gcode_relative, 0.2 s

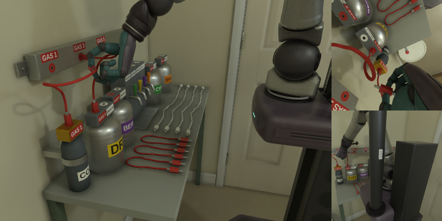R 573 238 346, 88 41 -24, -26 -1 -96, 3, tips 17 34 106, 19 58 108, 7 45 63, -10 43 56, -22 41 51. Base. Camera 239 761 508, 23 -88 -41, -97 -26 0

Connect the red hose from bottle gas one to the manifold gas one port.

G91 G1 X1.9 Y-1.0 Z-1.5 A-2.1 B-0.7 C7.8 S0.0
